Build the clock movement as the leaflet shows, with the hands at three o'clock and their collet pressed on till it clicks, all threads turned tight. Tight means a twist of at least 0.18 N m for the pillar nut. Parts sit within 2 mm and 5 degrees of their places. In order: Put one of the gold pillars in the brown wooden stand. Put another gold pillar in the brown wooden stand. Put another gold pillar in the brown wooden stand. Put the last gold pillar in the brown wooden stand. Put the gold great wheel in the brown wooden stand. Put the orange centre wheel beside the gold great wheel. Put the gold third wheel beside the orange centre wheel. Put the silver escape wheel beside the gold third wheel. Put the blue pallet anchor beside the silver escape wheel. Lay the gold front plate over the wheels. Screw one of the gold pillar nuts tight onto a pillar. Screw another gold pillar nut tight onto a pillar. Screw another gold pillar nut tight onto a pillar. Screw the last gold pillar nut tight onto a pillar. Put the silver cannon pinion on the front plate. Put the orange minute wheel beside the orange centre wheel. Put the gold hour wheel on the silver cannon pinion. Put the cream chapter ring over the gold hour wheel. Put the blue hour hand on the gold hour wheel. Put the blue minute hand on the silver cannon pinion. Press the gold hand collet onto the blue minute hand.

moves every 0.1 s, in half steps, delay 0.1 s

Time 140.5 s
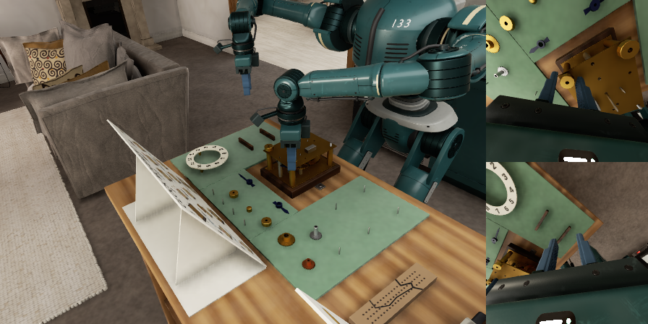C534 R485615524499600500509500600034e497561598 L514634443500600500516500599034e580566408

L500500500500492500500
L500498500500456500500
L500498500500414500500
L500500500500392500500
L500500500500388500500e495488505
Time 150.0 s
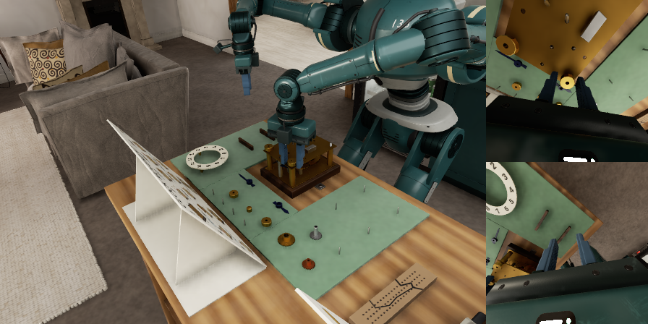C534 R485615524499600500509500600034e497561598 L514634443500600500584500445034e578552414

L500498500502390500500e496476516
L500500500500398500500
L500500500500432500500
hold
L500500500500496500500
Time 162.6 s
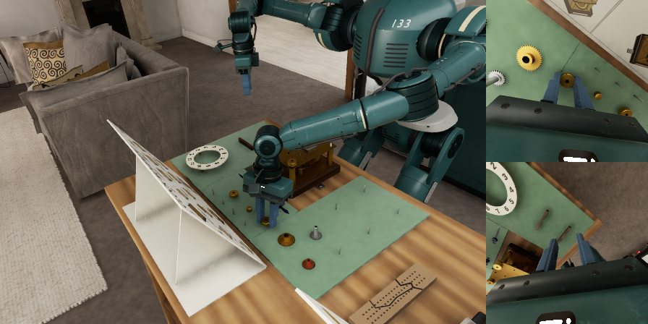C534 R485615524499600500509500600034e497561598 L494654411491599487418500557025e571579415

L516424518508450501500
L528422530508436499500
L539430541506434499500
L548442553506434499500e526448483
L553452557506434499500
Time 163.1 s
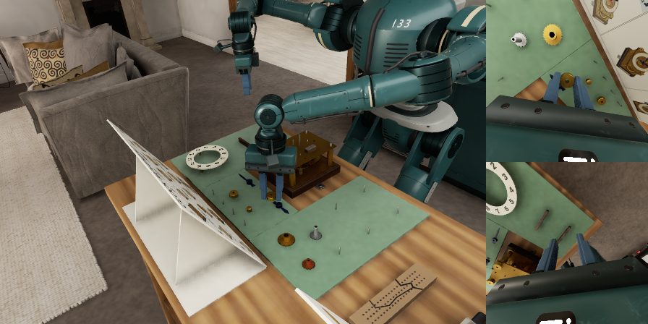C534 R485615524499600500509500600034e497561598 L498638415495599489403498524025e575569412

L557462562506434497500
L560468566504432497500
L562474567502434496500
L562478568502434496500
L562484568502432496500e514468500
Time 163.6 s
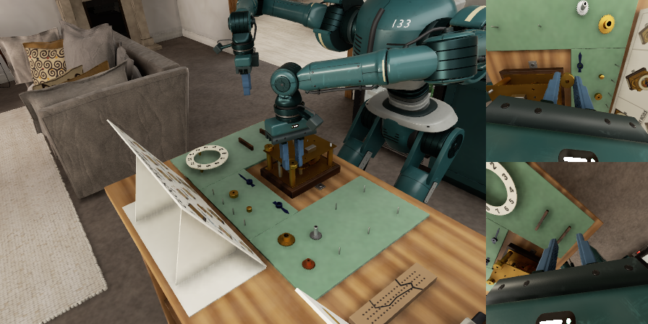C534 R485615524500600500509500600034e497561598 L513627431502600492406499465025e582558408

L564488569501432494500
L564494569499434494500
L563498571499434494500
L562506568499434494500
L560514566497434494500
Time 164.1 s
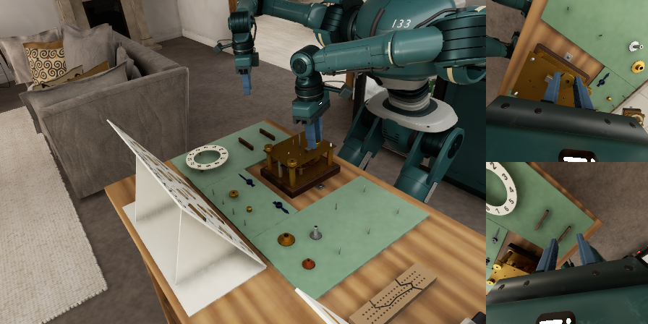C534 R485615524499600500509500600034e497561598 L531624450510599496448502415025e584551409

L549524555497442496500
L535530539497452496500e488494513
L520522521499472496500
hold
L500502502500498500500
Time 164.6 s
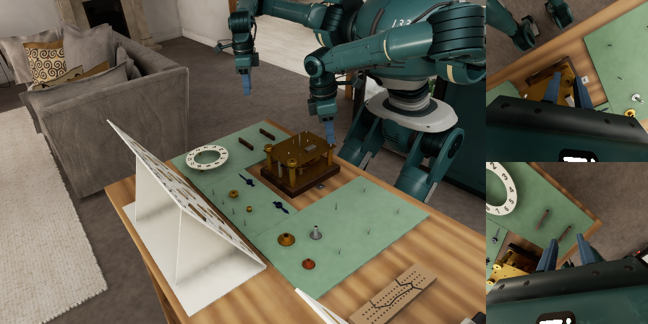C534 R485615524499600500509500600034e497561598 L543629462516599498491500400025e583549411

L500500500
hold
hold
L500504500
L498510500
L500518500
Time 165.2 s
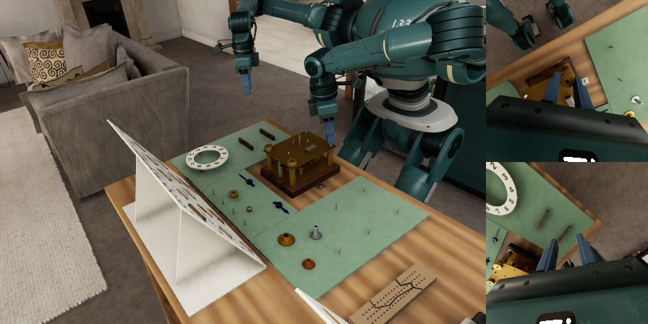C534 R485615524499600500509500600034e497561598 L543630462516599498492500400025e582549411

L500524500
L502518500
L500506500
hold
hold
L500504500500500500510
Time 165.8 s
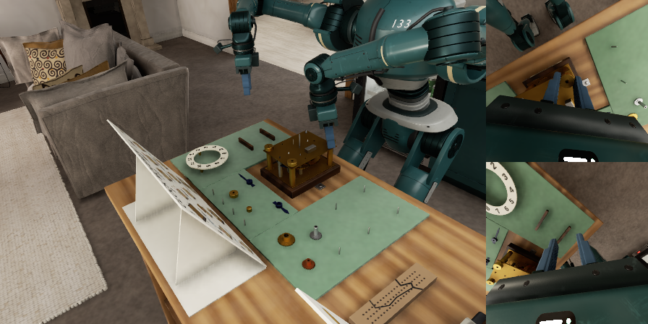C534 R485615524499600500509500600034e497561598 L543633462516599498492500400025e581551411

hold
hold
hold
L500498500499500504500
L500498500500500512500
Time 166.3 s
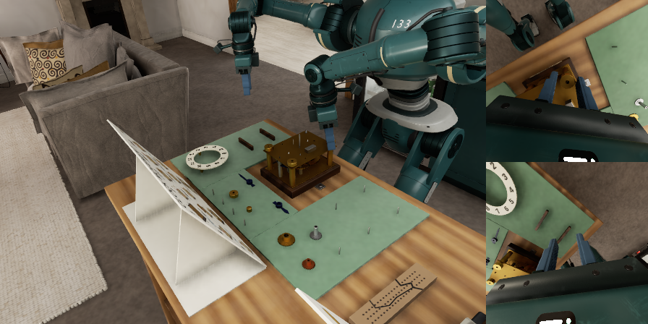C534 R485615524499600500509500600034e497561598 L543634462516599498492500400035e581551411

L498496500501500520500
L498496500503500523500
L500496500502500516500
L500498500501500508500
hold
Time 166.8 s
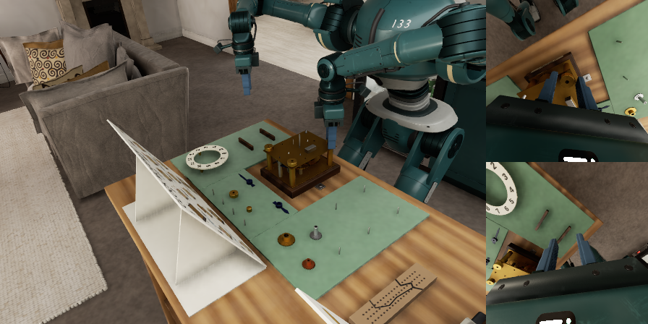C534 R485615524499600500509500600034e497561598 L543633462501600500492500400035e586549408

hold
L500500500500500500466
hold
hold
hold
L500500500500508500500
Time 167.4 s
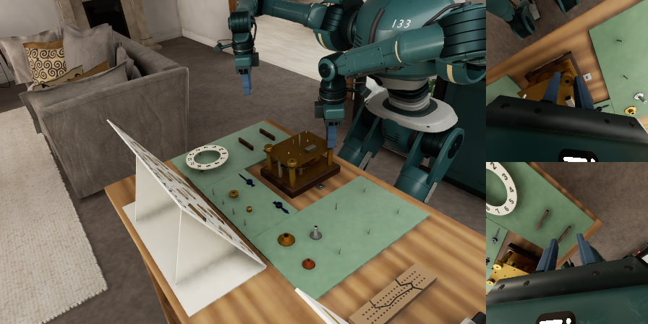C534 R485615524499600500509500600034e497561598 L542633462500600500492500400025e587549408

L500500500500542500500
L500500500500580500500
L500500500500598500500e499512496
L500500500500604500500
L500502500498604500500
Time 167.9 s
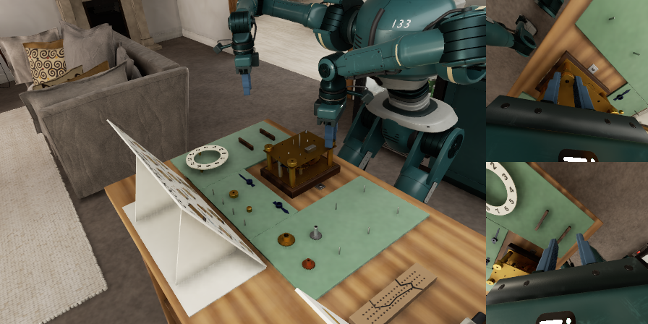C534 R485615524499600500509500600034e497561598 L542633462500600500447500415025e587551407

L500502498500604500500
L500502498500606500500e500508498
L500502498500604500500
L500502498500606500500
L498502498500604500500
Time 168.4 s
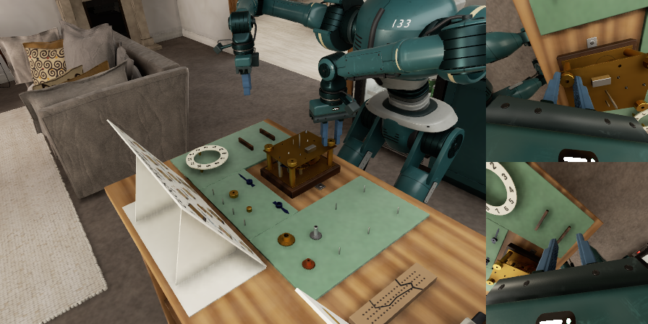C534 R485615524499600500509500600034e497561598 L543633462500600500401500485025e587554406

L498502498498604500500
L498502498500604500500
L498502498500604500500e500506498
L498502498500604500500
L498502498500604502500
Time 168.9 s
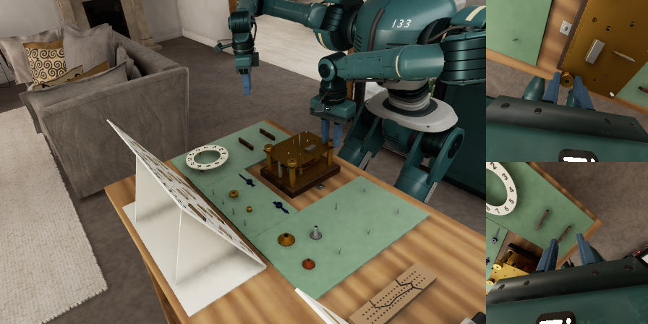C534 R485615524499600500509500600034e497561598 L543633462501600500437500577025e587558405

L498502498500606502500
L498502500500604500500
L498502500500604500500e500504498
L498502500500604500500
L498502500500598500500
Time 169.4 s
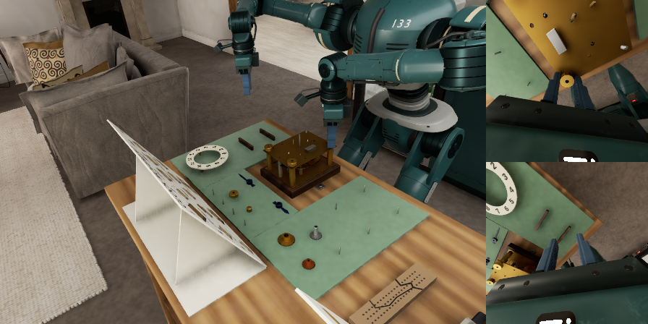C534 R485615524499600500509500600034e497561598 L543633462501600500526500597025e587561404

L498502500500562500500
hold
hold
hold
L498502500500500500510
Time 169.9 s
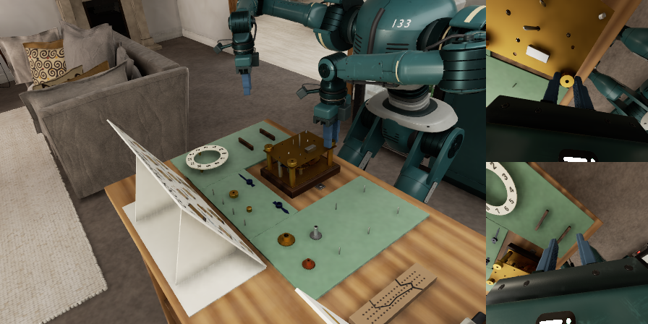C534 R485615524499600500509500600034e497561598 L543633462501600500567500575025e587562404

hold
hold
hold
L500500500500476502500
L500500500500432502500e499488504
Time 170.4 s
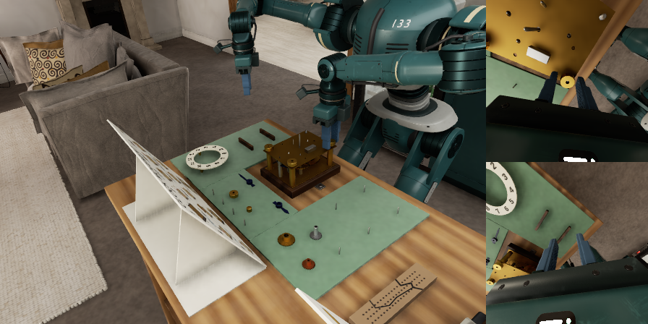C534 R485615524499600500509500600034e497561598 L542633462501600500566500576035e587562404

L500500500500400500500
L500500502500388500500
L500500500500384500500
L500498500500386500500e502490500
L500498500502386500500
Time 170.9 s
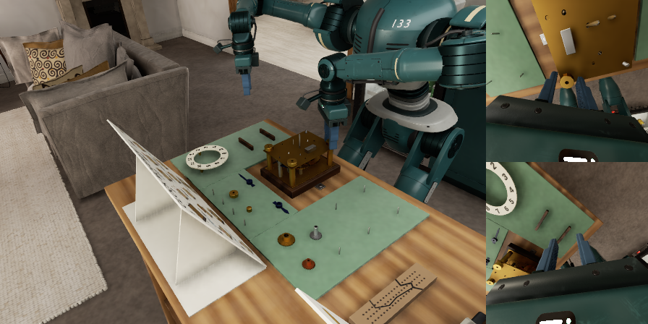C534 R485615524499600500509500600034e497561598 L543633462501600499480501598035e587560404

L500500500500386500500e499486504
L500502500500386500500
L500500500500388502500
L500500500500388500500e502486502
L500500500500386500500
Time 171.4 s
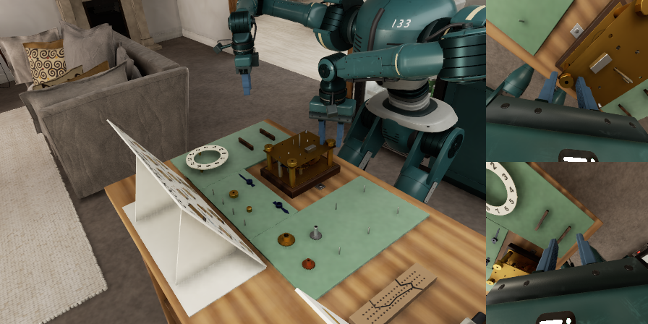C534 R485615524499600500509500600034e497561598 L543633462500600499406500534035e587557405

L500500502500386500500
L502500502500388500500e499484506
L500500500500386500500
L500500500500386502500
L500500500500386502500e501484506
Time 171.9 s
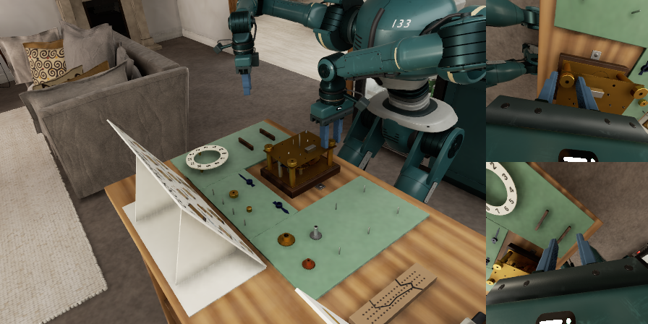C534 R485615524499600500509500600034e497561598 L543633462501600500416500445035e586553407

L500500500500388500500
L500498500500386500500
L500500500500386500500e499480508
L500500500500386500500
L498500500500386500500
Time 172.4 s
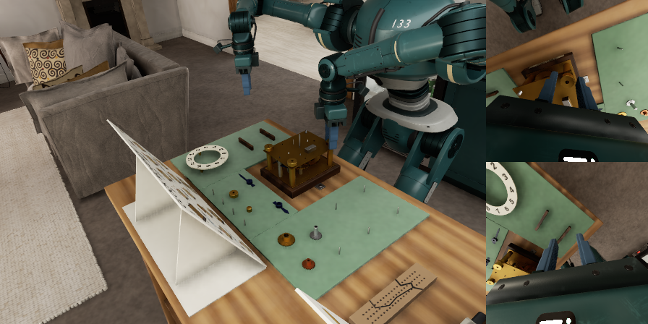C534 R485615524499600500509500600034e497561598 L543633462500600499514499401035e586549408

L500500500500386500500e501478510
L500500500500388500500
L500500502500386500500
L500500500500388500500
L500500500500388500500e500472516
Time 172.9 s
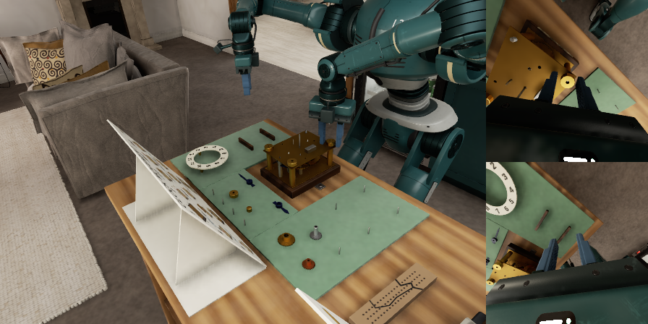C534 R485615524499600500509500600034e497561598 L542633462501600500592499462035e586544412

L500500500500386500500
L500498502500412500500
L500500500500456500500
hold
L500500500
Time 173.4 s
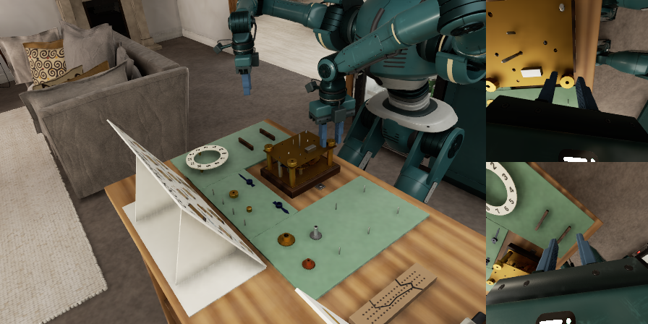C534 R485615524499600500509500600034e497561598 L542633462500600500595500531035e586539415

hold
L500500500500500500466
hold
hold
hold
hold
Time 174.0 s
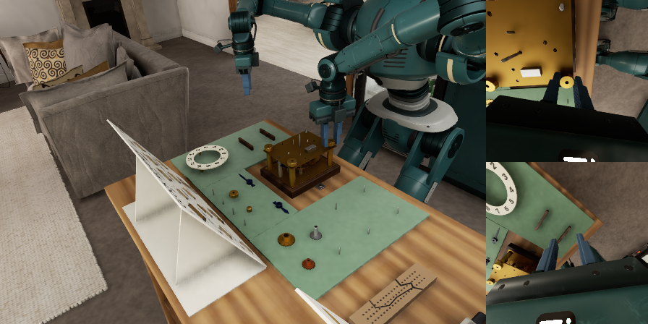C534 R485615524499600500509500600034e497561598 L543633462501600500595499531025e585539415

hold
L500500500500524500500
L500500500500568500500
L500500500500600500500
L498500500500610500500
L498500500500612500500
